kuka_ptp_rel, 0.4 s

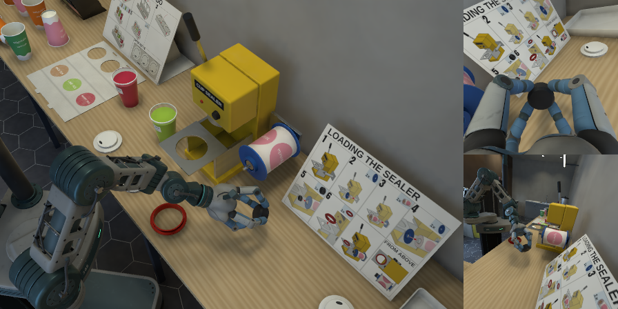R joints 45 -104 32 114 42 -10 -165, 625 185 121, 86 13 -50, -39 -49 -78, 43, tips 0 -31 156, 31 0 156, 0 31 157, -31 0 157. Torso joints 588. Base. Camera 624 -417 1150, -8 61 -79, 99 14 1

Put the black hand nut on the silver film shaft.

PTP_REL {A1 -0.04, A2 -1.87, A3 -2.70, A4 12.04, A5 0.59, A6 -16.77, A7 -5.60}
GRIP(28.6)
